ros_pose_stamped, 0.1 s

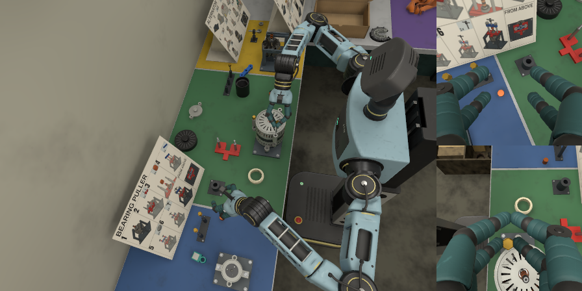R 343 -25 278, 2 61 -79, 100 -2 0, 0, tips 19 -5 130, 19 9 130, -19 11 132, -19 -15 131. L 494 299 236, 61 -28 -74, -42 -91 0, 47, tips 19 32 131, 19 -32 131, -19 -32 131, -19 32 131. Base. Camera 333 563 1198, 21 -43 -88, -97 -22 -12
right_pose: {position: {x: 0.3433, y: -0.0253, z: 0.2781}, orientation: {x: -0.676, y: -0.662, z: -0.233, w: 0.226}}
right_gripper: {position: 0.0000}
right_thumb: {thumb_x: 0.0189, thumb_y: -0.0046, thumb_z: 0.1302}
right_index: {index_x: 0.0186, index_y: 0.0087, index_z: 0.1302}
right_middle: {middle_x: -0.0186, middle_y: 0.0114, middle_z: 0.1315}
right_ring: {ring_x: -0.0186, ring_y: -0.0148, ring_z: 0.1309}
left_pose: {position: {x: 0.4939, y: 0.2986, z: 0.2357}, orientation: {x: 0.911, y: -0.202, z: 0.351, w: 0.078}}
left_gripper: {position: 0.0472}
left_thumb: {thumb_x: 0.0187, thumb_y: 0.0319, thumb_z: 0.1313}
left_index: {index_x: 0.0186, index_y: -0.0316, index_z: 0.1311}
left_middle: {middle_x: -0.0186, middle_y: -0.0320, middle_z: 0.1311}
left_ring: {ring_x: -0.0186, ring_y: 0.0322, ring_z: 0.1310}
base: {forward: 0.0000, left: 0.0000, turn_left: 0.000}

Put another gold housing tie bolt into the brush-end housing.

right_pose: {position: {x: 0.3440, y: -0.0265, z: 0.2728}, orientation: {x: -0.675, y: -0.660, z: -0.234, w: 0.230}}
right_thumb: {thumb_x: 0.0189, thumb_y: -0.0021, thumb_z: 0.1292}
right_index: {index_x: 0.0186, index_y: 0.0052, index_z: 0.1284}
right_middle: {middle_x: -0.0186, middle_y: 0.0053, middle_z: 0.1294}
right_ring: {ring_x: -0.0186, ring_y: -0.0092, ring_z: 0.1289}
left_pose: {position: {x: 0.4940, y: 0.2987, z: 0.2356}, orientation: {x: 0.911, y: -0.202, z: 0.351, w: 0.078}}
left_thumb: {thumb_x: 0.0187, thumb_y: 0.0316, thumb_z: 0.1316}
left_index: {index_x: 0.0186, index_y: -0.0318, index_z: 0.1312}
left_middle: {middle_x: -0.0186, middle_y: -0.0323, middle_z: 0.1314}
left_ring: {ring_x: -0.0186, ring_y: 0.0325, ring_z: 0.1313}
base: {forward: 0.0001, left: 0.0001, turn_left: 0.000}
